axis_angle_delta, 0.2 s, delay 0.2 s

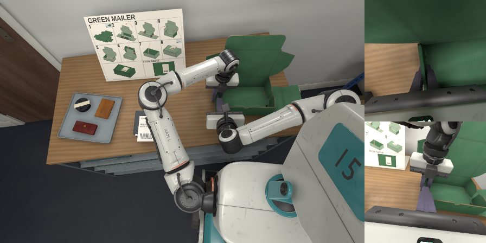R 418 155 111, 81 8 -57, 10 -99 0, 0. L 481 163 21, -5 5 -100, 11 -99 -6, 12. Base. Camera 46 234 819, 35 9 -93, 11 -99 -5

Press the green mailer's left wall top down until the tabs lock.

right position: 0.3 0.1 -0.3; rotation: -0.01 0.55 -0.84 0.3; gripper: 0.4
left position: 0.0 0.1 -0.1; rotation: 0.90 0.39 -0.19 1.0; gripper: 1.0
base: 0.0 0.0 0.0
